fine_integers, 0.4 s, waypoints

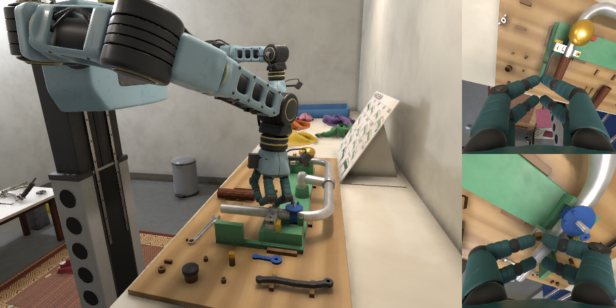R 450 -90 74, -11 -6 -99, 52 -85 0, 7, tips 19 -12 109, 19 12 109, -19 11 109, -19 -11 109. L 404 367 205, 0 0 -100, 25 -97 0, 0, tips 19 10 130, 19 -6 127, -19 -7 128, -19 9 128. Base. Camera 564 -675 364, -30 92 -26, 95 30 -6
44981,-9035,7415,29875,8397,-1846,706,1859,-1160,10908,1857,1166,10933,-1857,1117,10890,-1857,-1141,10900,40414,36669,20479,-31126,-3970,57,0,1856,1002,12976,1857,-614,12726,-1857,-712,12812,-1857,908,12819,0,0,0

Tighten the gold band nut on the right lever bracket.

45018,-8999,7369,29930,8262,-1858,0,1859,-660,10908,1857,666,10933,-1857,618,10891,-1857,-641,10900,40424,36666,20479,-31141,-3973,47,0,1856,-1839,11050,1857,2969,9717,-1857,2917,9704,-1857,-2819,9811,3,18,0
